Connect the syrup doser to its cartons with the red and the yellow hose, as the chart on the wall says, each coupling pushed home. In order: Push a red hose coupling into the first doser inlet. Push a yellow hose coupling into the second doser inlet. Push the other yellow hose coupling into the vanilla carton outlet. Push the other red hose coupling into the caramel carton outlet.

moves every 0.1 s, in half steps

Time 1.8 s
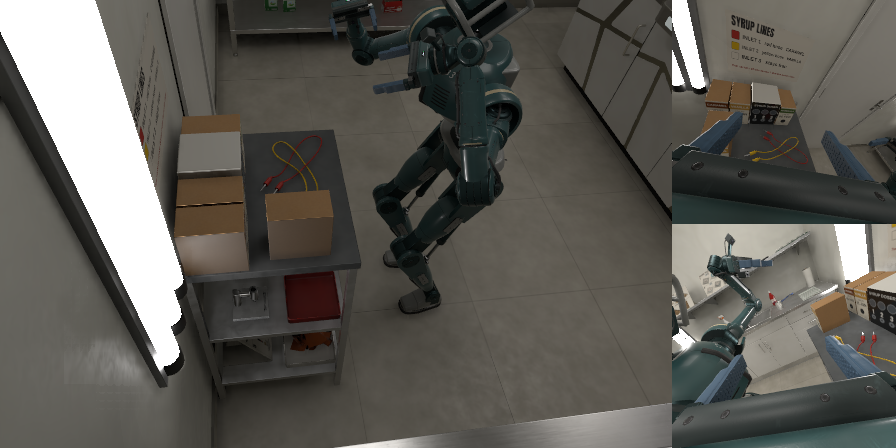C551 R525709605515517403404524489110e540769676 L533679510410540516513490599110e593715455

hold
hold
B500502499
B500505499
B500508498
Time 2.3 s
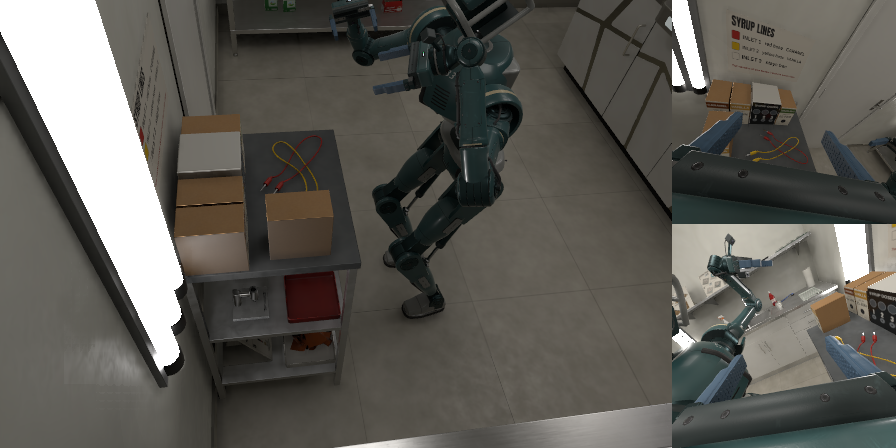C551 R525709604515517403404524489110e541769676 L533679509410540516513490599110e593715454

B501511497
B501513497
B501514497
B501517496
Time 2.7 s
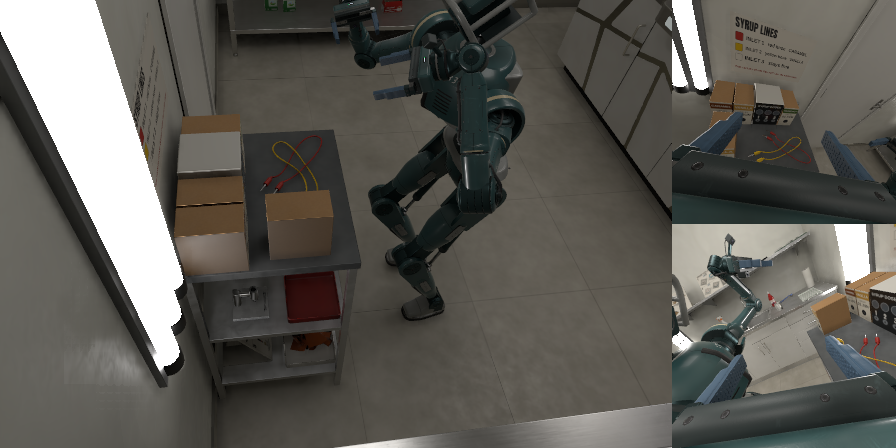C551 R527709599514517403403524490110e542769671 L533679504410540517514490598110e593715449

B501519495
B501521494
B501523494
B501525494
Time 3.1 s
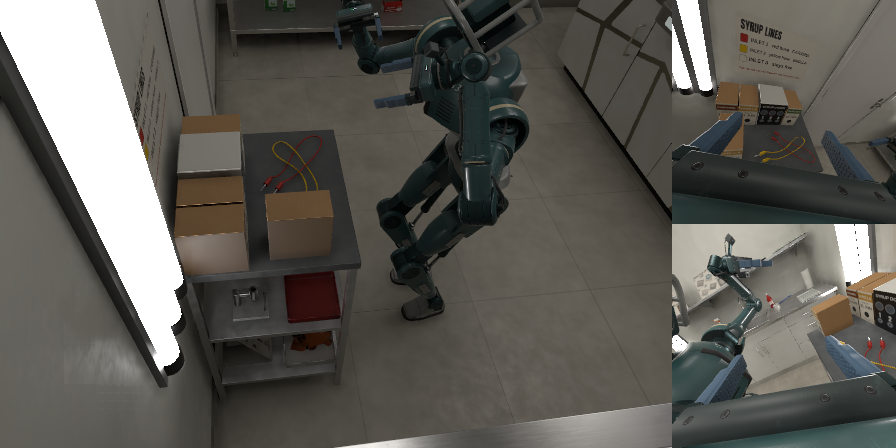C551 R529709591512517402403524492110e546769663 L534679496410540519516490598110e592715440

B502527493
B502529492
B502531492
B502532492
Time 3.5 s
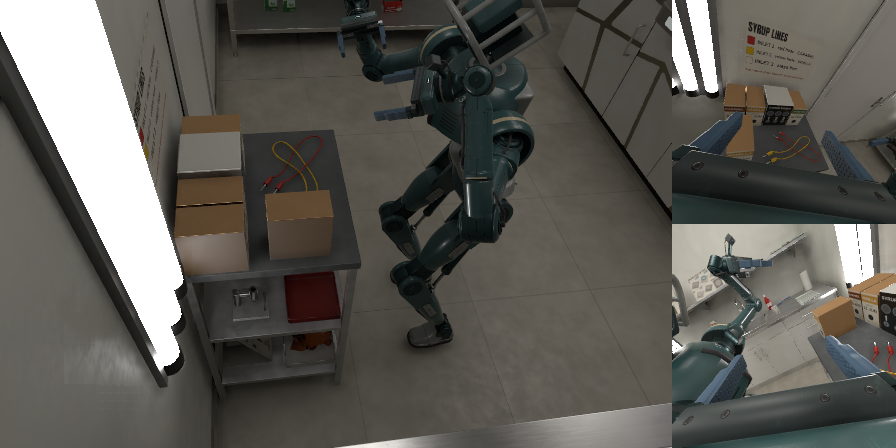C551 R531709580510517402403524494110e549769652 L534679485411540521519490598110e591715428

B502533492
B502534491
B502536491
B502537491
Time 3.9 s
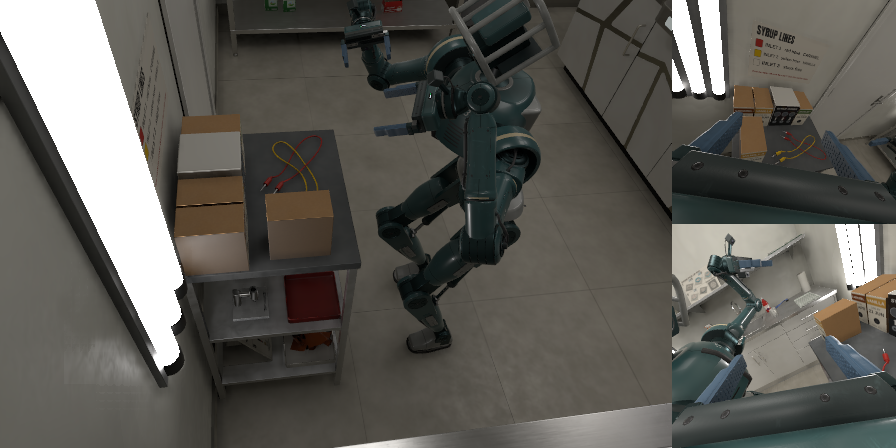C551 R533709567507517402403524497110e554769639 L533679471412540524521490597110e589715413

B502538491
B502538490
B502538490
B502539490
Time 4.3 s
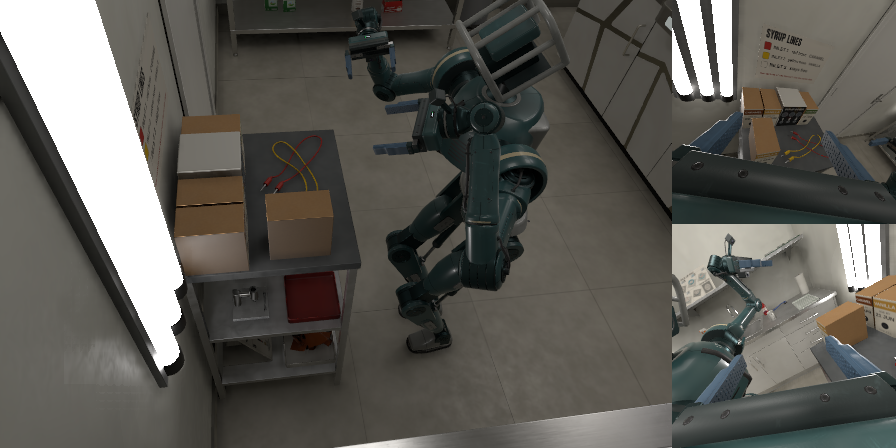C551 R535709553504517402403524500110e558769624 L533679457412540526524490596110e586715397

B503540490
B503539490
B502538490
B502538490
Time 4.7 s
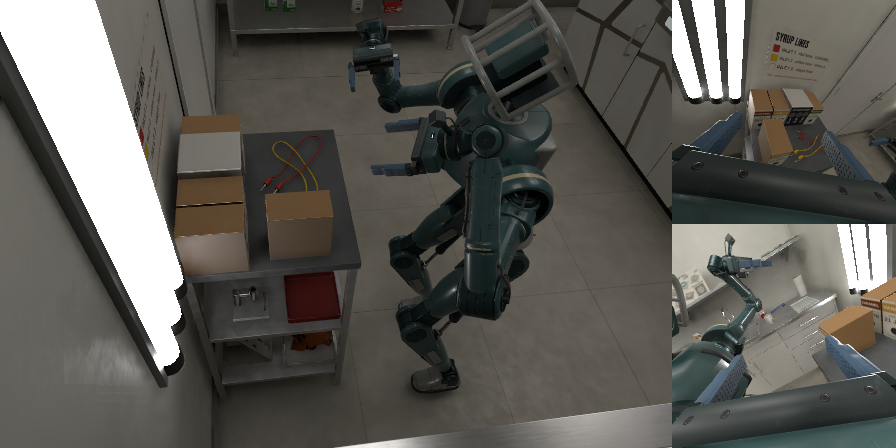C551 R537709538501517402403524503110e562769608 L531679443413540529527490596110e583715381

B502538490
B502538491
B502537491
B502536491
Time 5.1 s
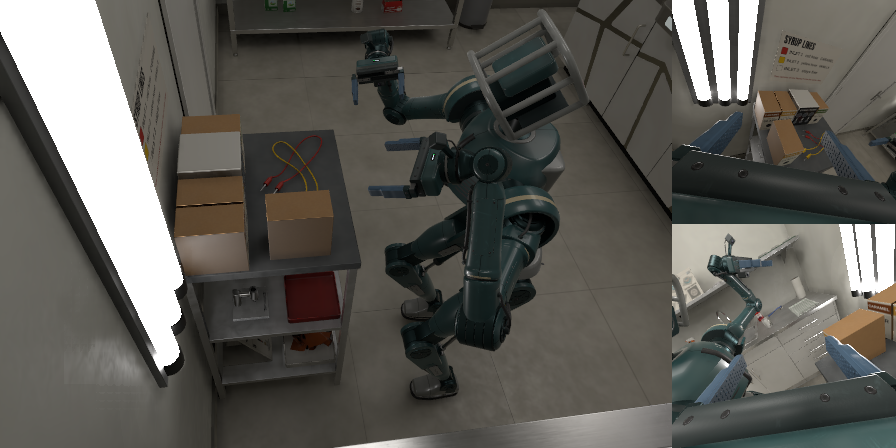C551 R539709523498517402403524506110e565769593 L530679428414540532530490595110e580715365

B502535491
B502534491
B502532492
B502531492
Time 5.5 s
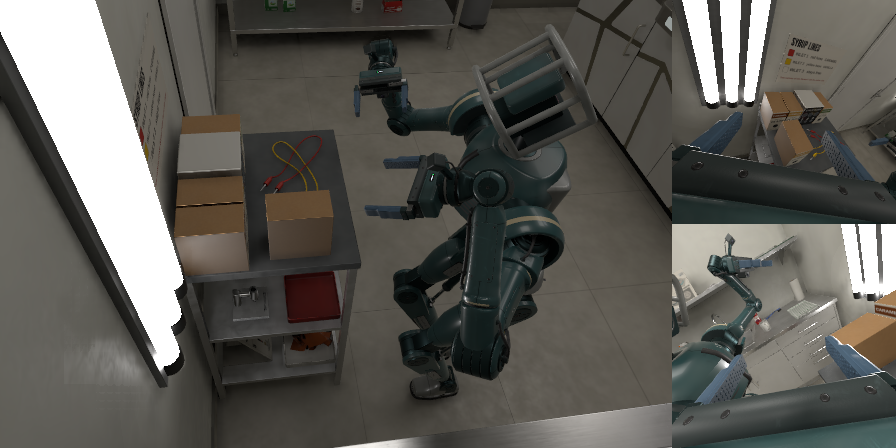C551 R539709511496517402403524508110e568769579 L528679416415540534533490594110e576715351

B502529493
B502527493
B502525493
B501523494
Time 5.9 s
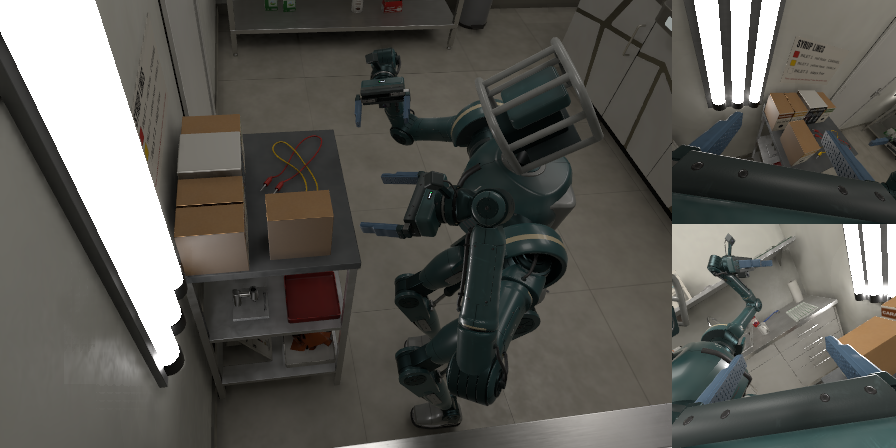C551 R539709501494517402404524511110e570769568 L526679406416540536535490593110e573715340

B501522495
B501520495
B501518495
B501515496
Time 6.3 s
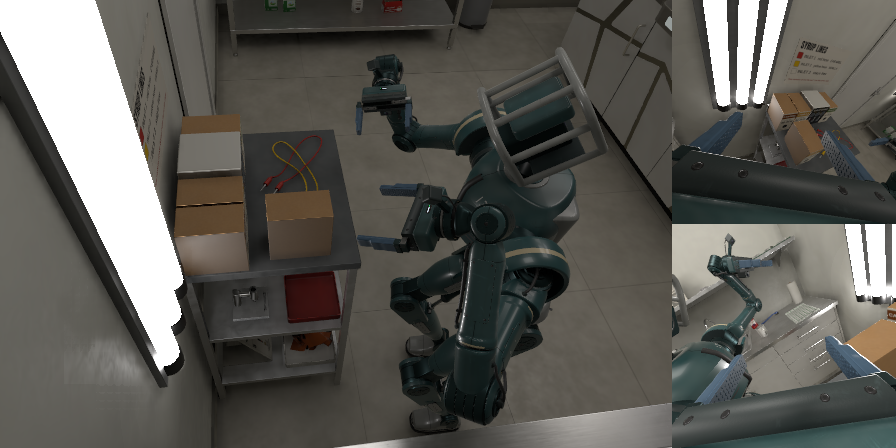C551 R540709493492517402404524512110e571769560 L525679399416540537536490593110e571715332

B501513497
B500510497
B500508498
B500506499
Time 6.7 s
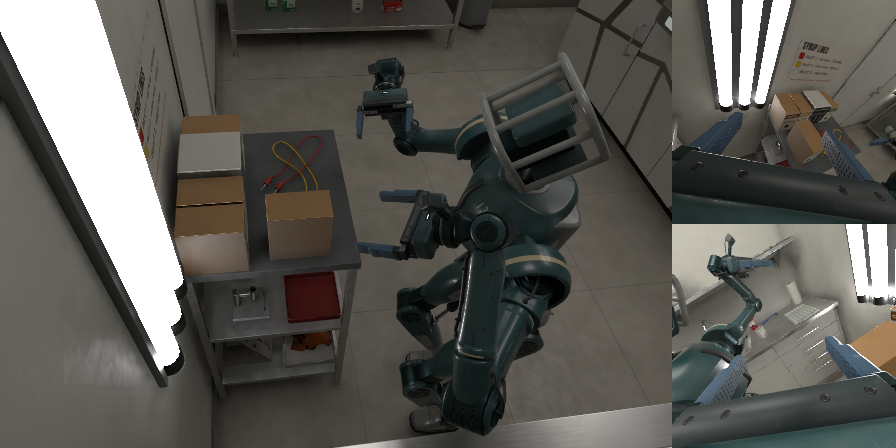C551 R540709490491517402404524513110e572769556 L525679396416540538537490592110e569715328

hold
hold
hold
hold
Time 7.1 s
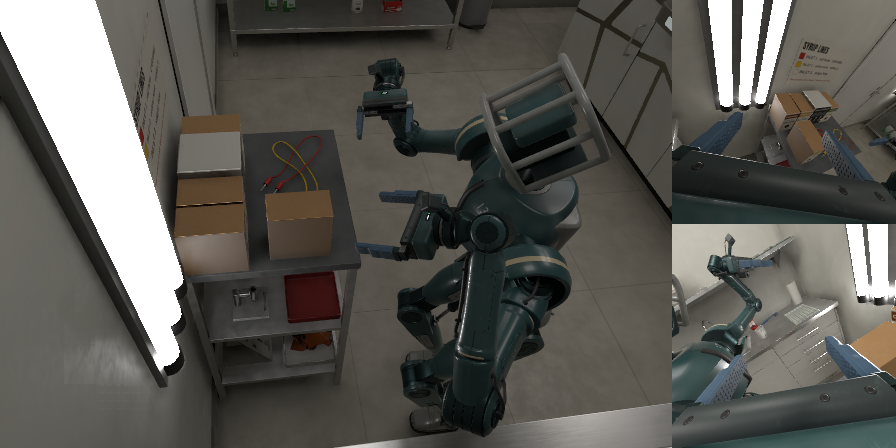C551 R540709490491517402404524513110e572769555 L525679395416540538537490592110e569715327

hold
hold
hold
R513484490507506502460
R523468477516512505460
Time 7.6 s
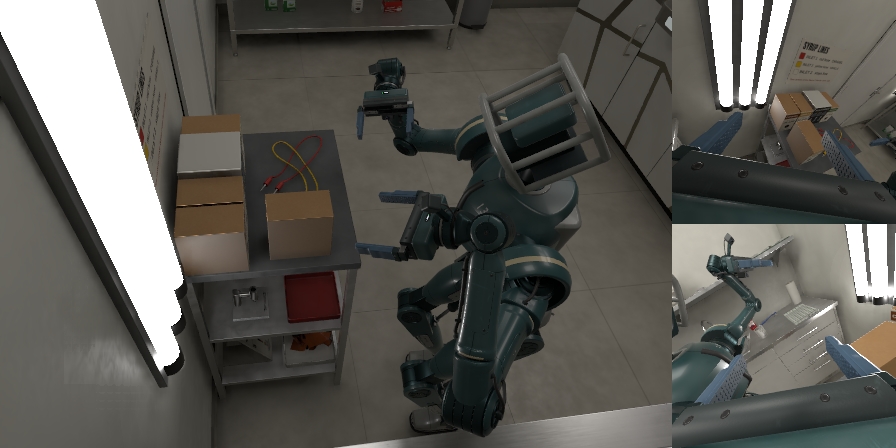C551 R541708489490519402404523515109e571767556 L524679395417540538537490592110e569715327

R531462464524516505460
R532460456528520504460
R525462451530524503460
R517468449530524503460
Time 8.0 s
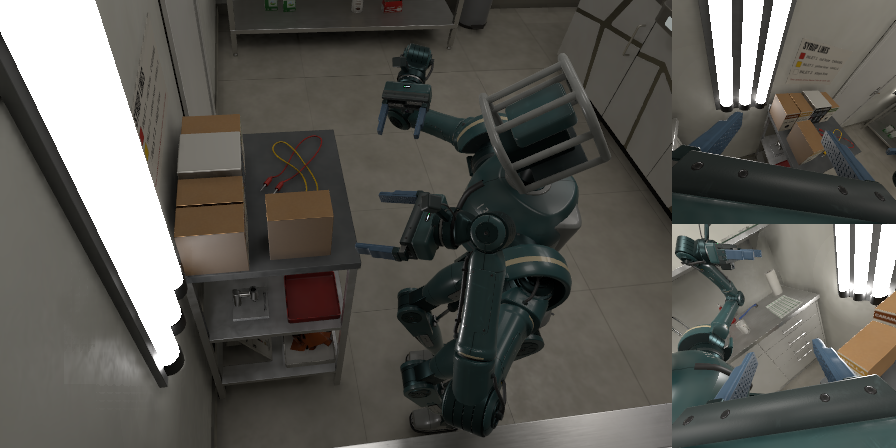C551 R547699479475539411407516533072e564745563 L525679395416540538537490592110e569715327

R508478448528524504462e451386479
R500486447528524504500
R490494450528524504500
R481502452528524504500
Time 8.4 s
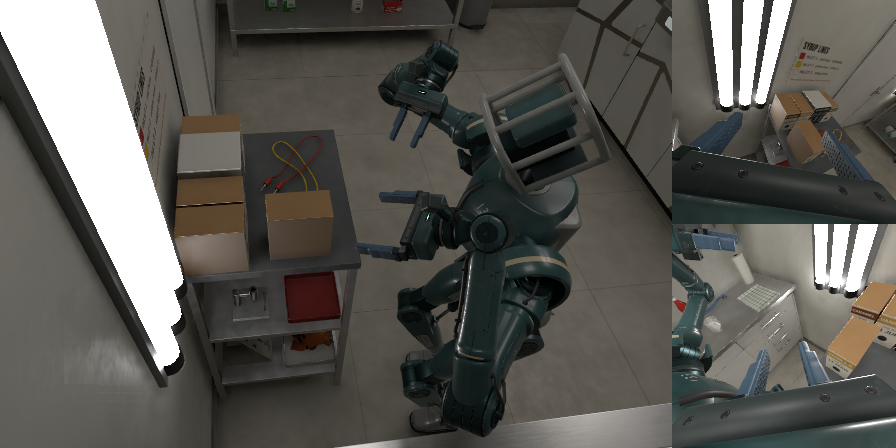C551 R547696467458556428415504552036e553720556 L524679395416540537537490593110e569715327

R472510456528524504500
R464518462529524505500
R453528471529524505500
R442538476528524507500e496454468
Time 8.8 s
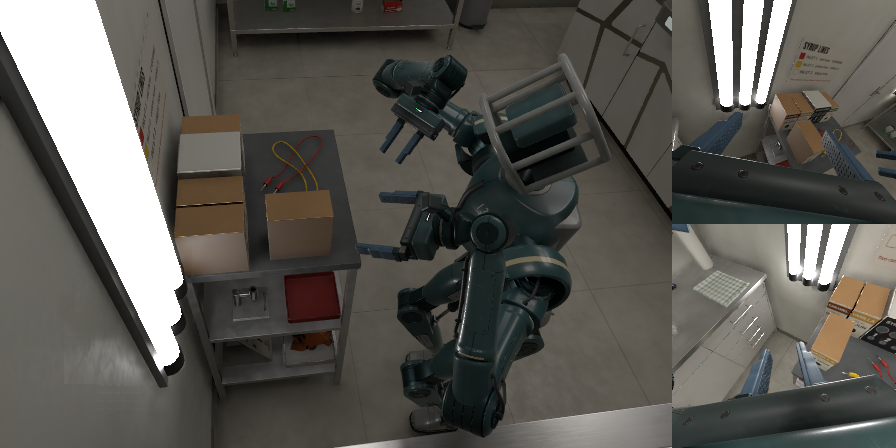C551 R539700459445568451426488566034e548706544 L525679395416540537537490593110e569715327

R429550489528522507500e502466483
R421560505528520507500e504480495
R419568519524514505500e503504508
R420570531518508504500
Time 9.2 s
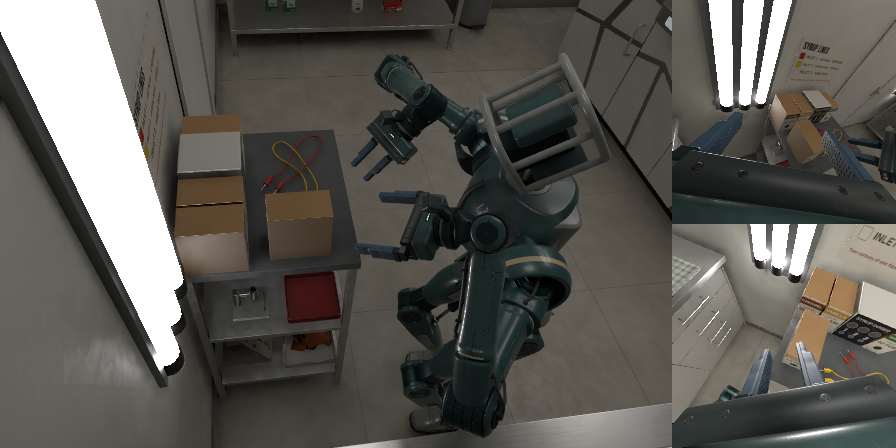C551 R522712459436573475438470573034e548702542 L525679395416540538537490592110e569715327

R424572543514504502500
R430572551510502500500
R436570554504498499500
R439570559502494499500
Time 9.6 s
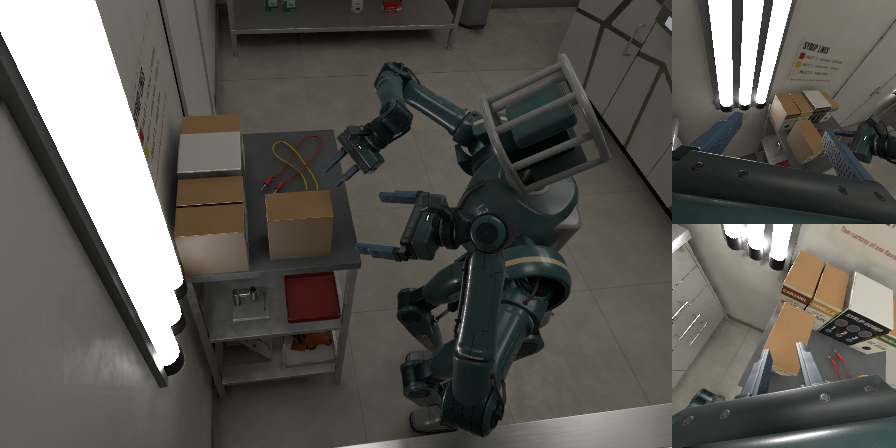C551 R506728470436574482439465571034e550713550 L525679395417540538537490592110e569715327

R443568564500492497500
R448568567498490497500
R451566568495488494500
R454566568494488492500
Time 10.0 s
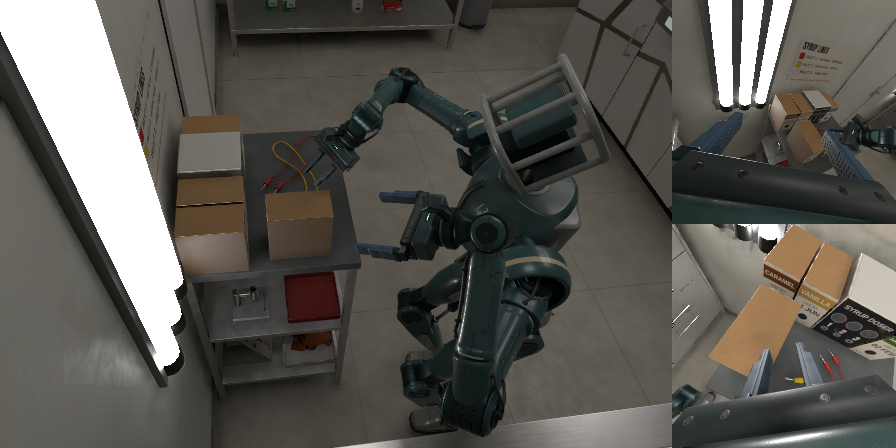C551 R494743484440576476433468566034e559724562 L525679395417540538537490592110e569715327

R458568570491488492500
R459566569491486492500
R461568570492484489500
R461570570489484486500
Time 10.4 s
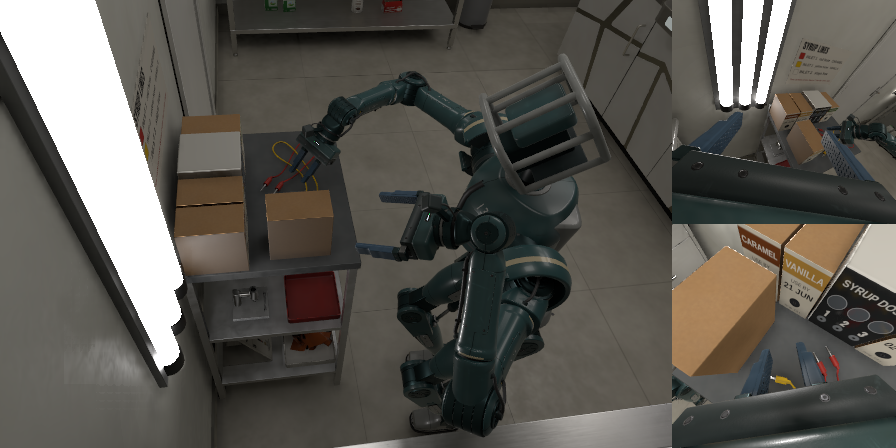C551 R485758500449579465424477560034e568732569 L525679395416540538537490592110e569715327

R461570568489484486500
R461570565491484484500
R465566557491486484500
R471560547492488486500
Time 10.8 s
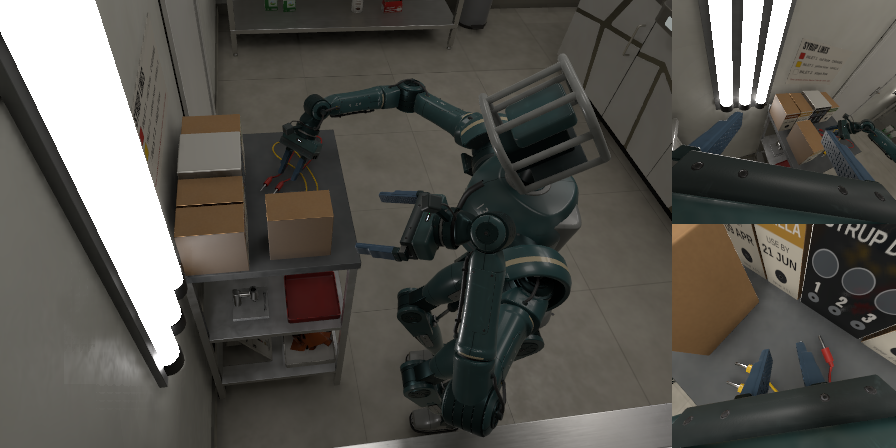C551 R476774515464580453415492552034e567738567 L525679395416540538537490592110e569715327

R477548535494490489500
R481534525497494492500
R490518513
hold
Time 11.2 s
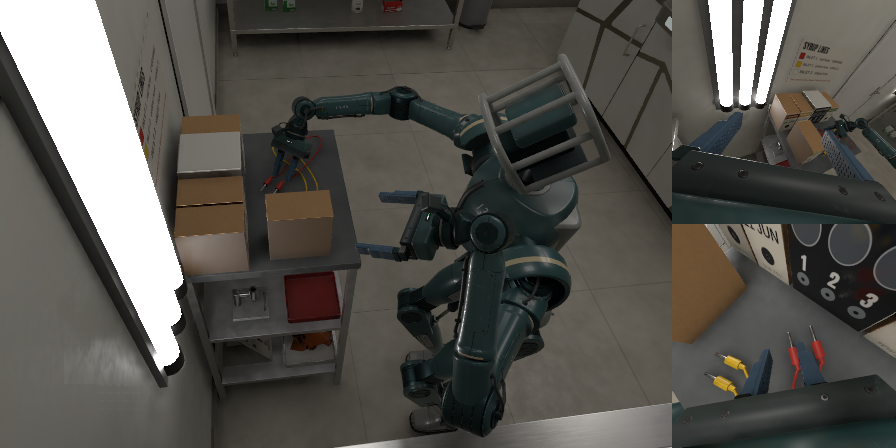C551 R473782520472581448412500548034e562741563 L524679395416540538537490592110e569715327

hold
hold
hold
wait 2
R498500501
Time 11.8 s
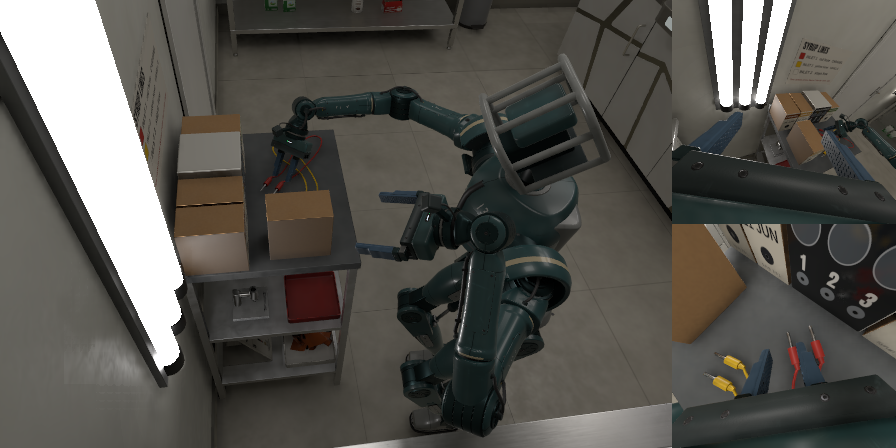C551 R472782520471581449412499548034e562740563 L525679395416540538537490592110e569715327

hold
hold
hold
R495510504500490500504
R493522508500480500500
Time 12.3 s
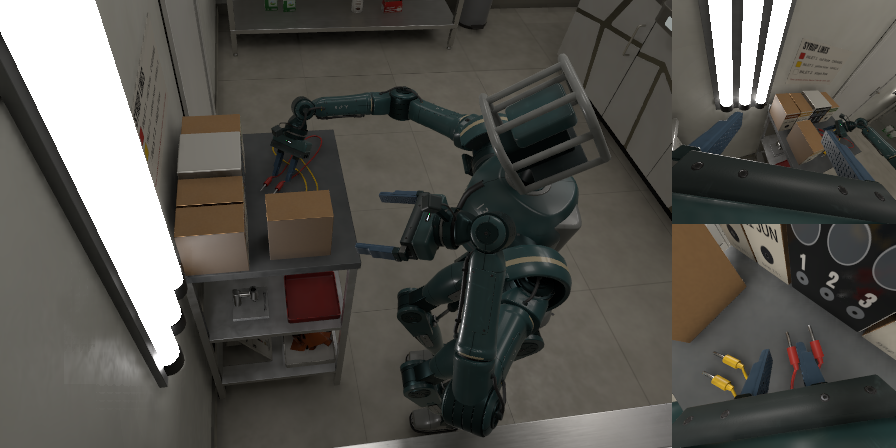C551 R472783521473581448411499545037e561741562 L525679395416540538537490592110e569715327

R493528508500480500500
R494526505500486500500
R497526502
R498526501500498500500
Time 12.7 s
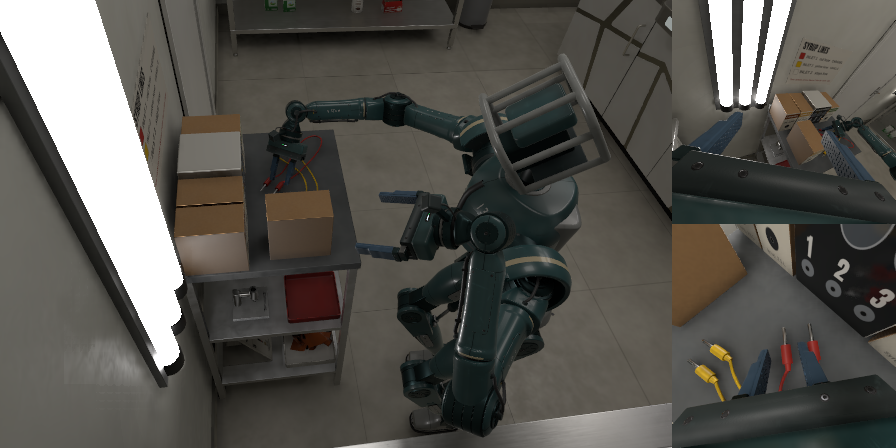C551 R471789522479581445406499535038e558743558 L525679395416540538537490592110e569715327

R500524503500498500500
R500522500
R500516500
R500508500
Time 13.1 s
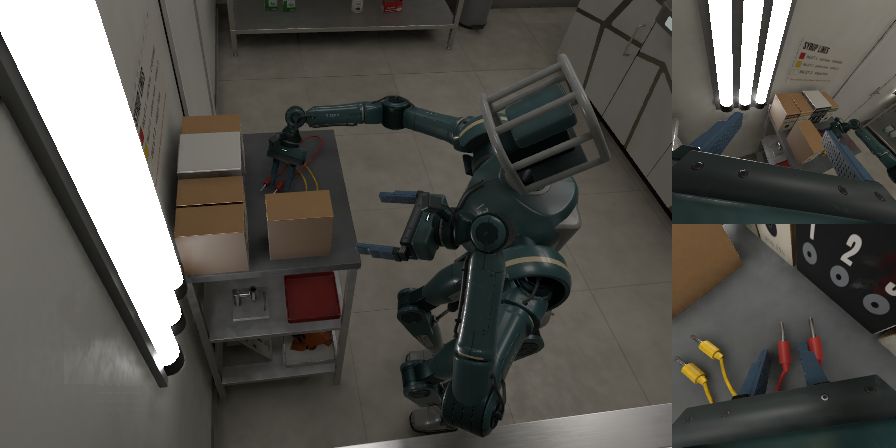C551 R471793522479581445406499534038e557745556 L524679395416540538537490592110e569715327

hold
hold
R500500500500500500462
hold
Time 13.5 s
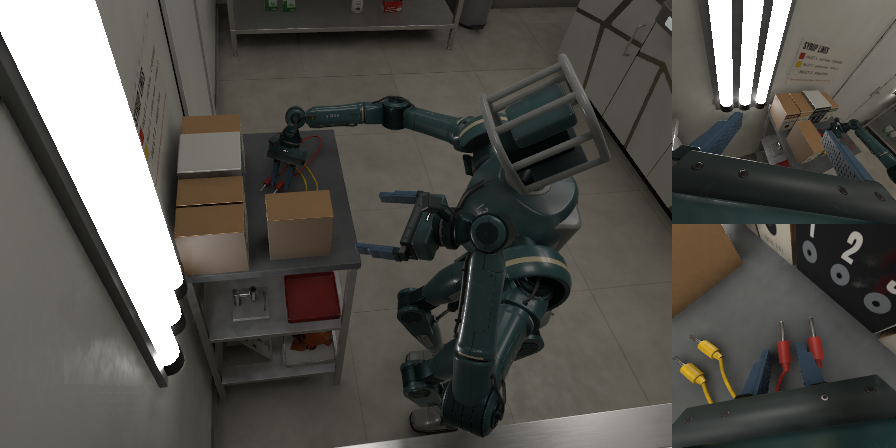C551 R471794522479581445406499534030e557745556 L525679395416540538537490592110e569715327

hold
hold
hold
hold
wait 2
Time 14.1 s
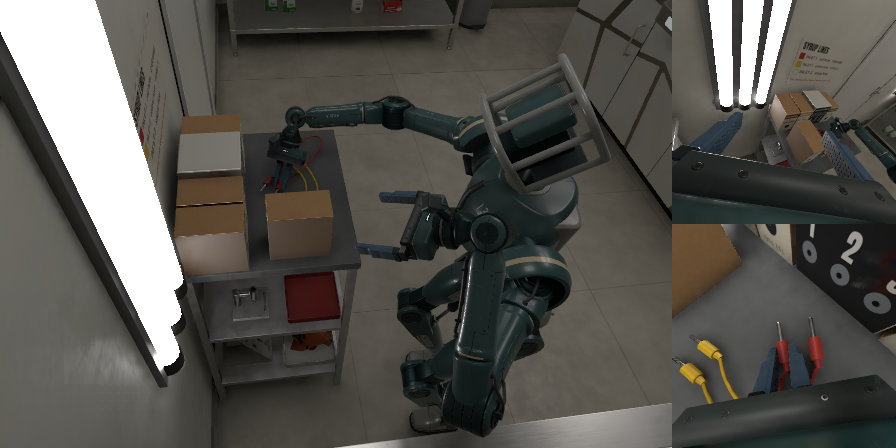C551 R471794522479581445406499534015e557745556 L525679395416540538537490592110e569715327

R500484500
R500468500500504500500
R499456496502512499500
R498450491502522499500
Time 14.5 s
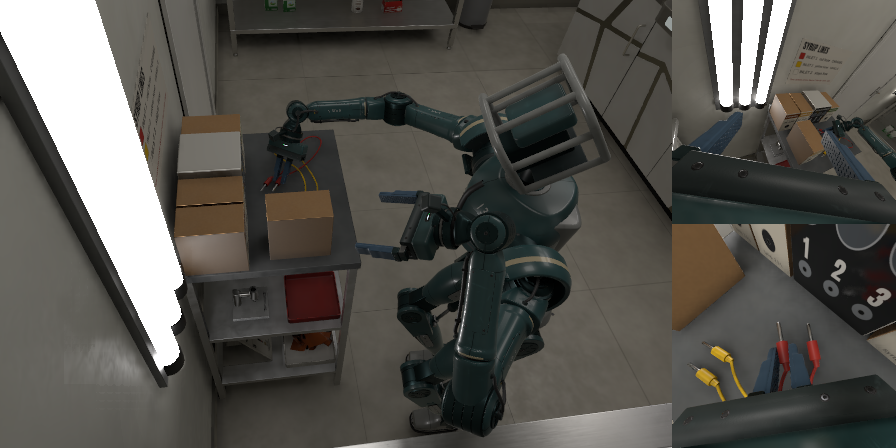C551 R470786522476581447409499541015e558742558 L524679395416540538537490592110e569715327

R493452488502530499500
R491456482502532499500
R489466478502534499500
R487478477499534498500
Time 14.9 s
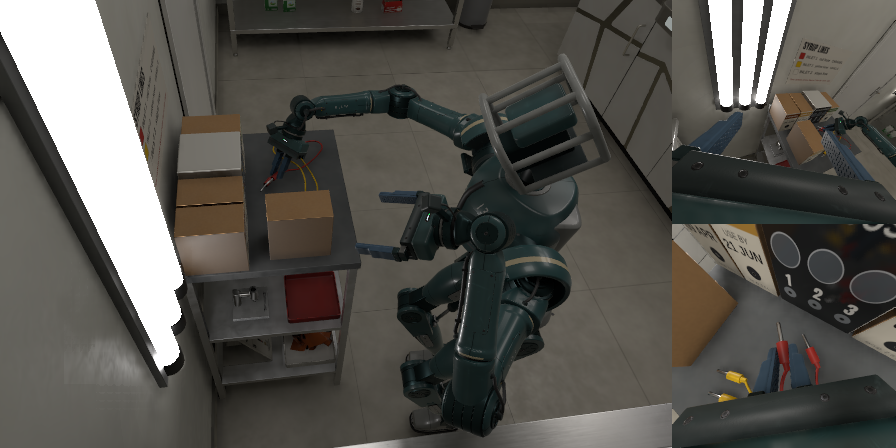C551 R468777518464582456422499562015e561738562 L525679395416540538537490592110e569715327

R490488477499534498500
R489494478500534500500
R490500480500534500500
R491506479499534498500
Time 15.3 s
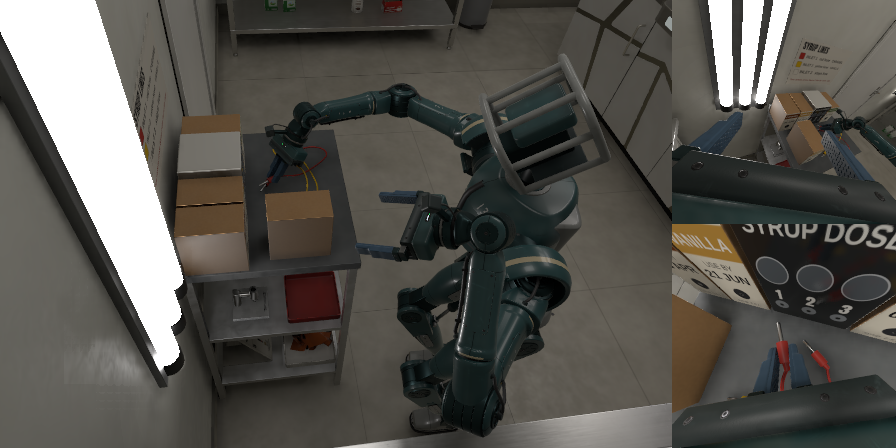C551 R466777513454582466441500581015e560737562 L525679395416540538537490592110e569715327

R493512478500534497500
R493514478500534500500
R494516479500536500500
R494518479499534498500
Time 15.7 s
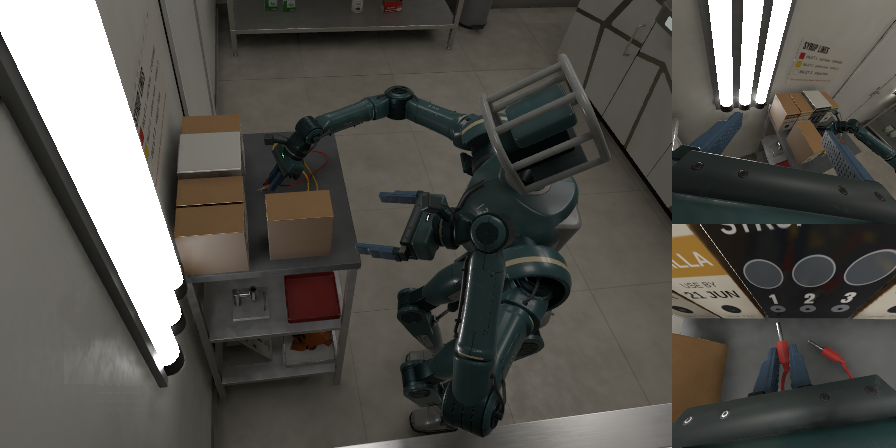C551 R464780508447582479464501593015e558738560 L525679395416540538537490592110e569715327

R495520481498532501500
R497518482498528501500
R497514487500522500500
R498510491500516500500
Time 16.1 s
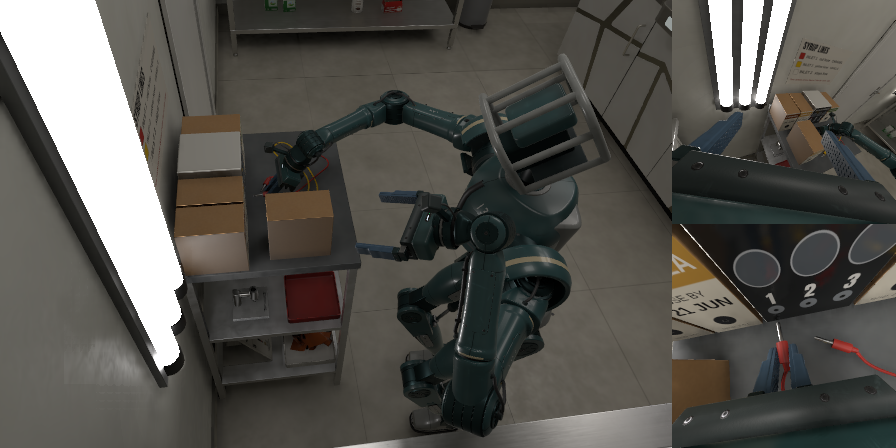C551 R464783505444582489483502598015e555739556 L525679395416540538537490592110e569715327

R499506496500508500500
hold
hold
R493500498
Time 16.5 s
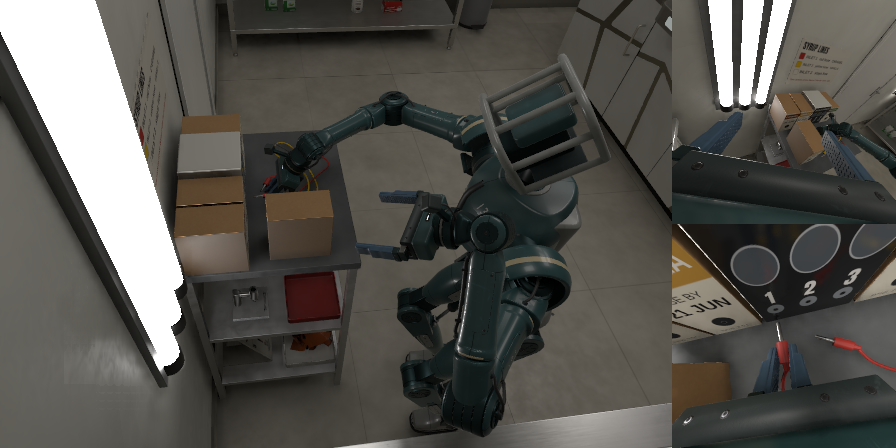C551 R463784504443582490485502599015e555740555 L525679395416540538537490592110e569715327

R486500498500502500500
R483498498
R483498498501502502500
R484500499
